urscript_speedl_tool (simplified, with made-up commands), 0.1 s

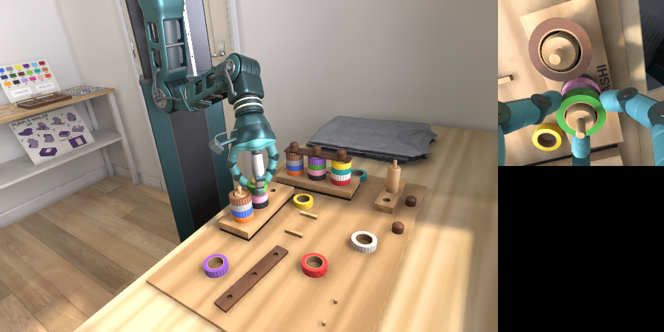R -16 347 604, 0 100 0, -16 0 99, 40, tips 0 -28 152, 25 14 152, -24 14 152. Base. Camera 436, -4 45 89, 100 10 0

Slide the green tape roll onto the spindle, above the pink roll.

speedl(in_tool([-0.001, 0.000, 0.023, 0.00, 0.00, 0.00]), a=5)
rq_move(212)
set_thumb([0.000, -0.031, 0.009])
set_index([0.037, 0.018, 0.014])
set_middle([-0.037, 0.018, 0.014])
set_base([0.000, 0.000, 0.00])
